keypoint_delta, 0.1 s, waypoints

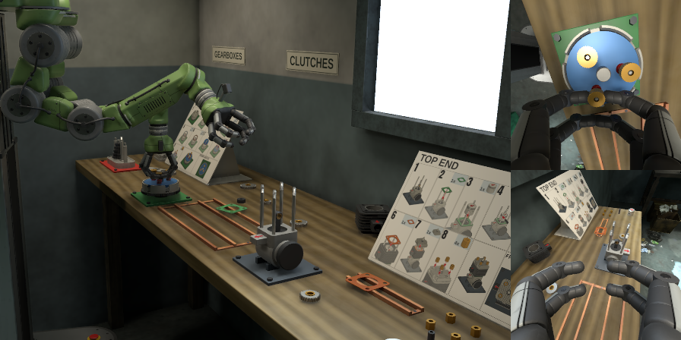R -32 278 1492, 60 59 -54, -66 0 -75, 28, tips 18 -22 131, 18 22 131, -18 21 130, -18 -22 130. L -307 469 1825, 0 100 0, 95 0 30, 14, tips 19 15 131, 18 -15 130, -18 -5 129, -18 5 129. Base. Camera 548, 0 23 97, 100 -1 0

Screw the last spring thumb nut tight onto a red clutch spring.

R500500499498501497503501504t500501499i500500500m500500500r500501500 L498501499486500494512499507t499479486i500530478m500527477r500473477 B500500500
